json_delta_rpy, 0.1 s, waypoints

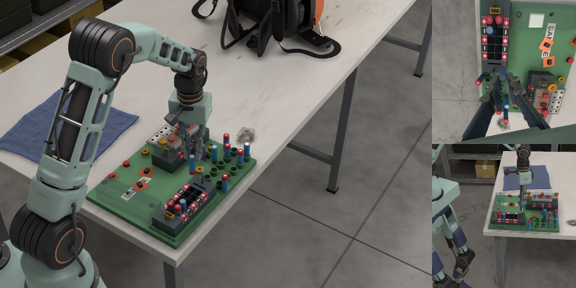R 473 228 1015, 1 0 -100, -66 75 -1, 16. Base. Camera -101 -791 2066, 40 64 -66, 84 -54 0

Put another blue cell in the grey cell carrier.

{"arm": {"position": {"x": -52.2, "y": -25.8, "z": 6.6}, "rotation": {"roll": -0.1, "pitch": 0.5, "yaw": 16.8}, "grip": 0.09}, "base": {"forward": 0.3, "left": 0.0, "turn_left": 0.0}}
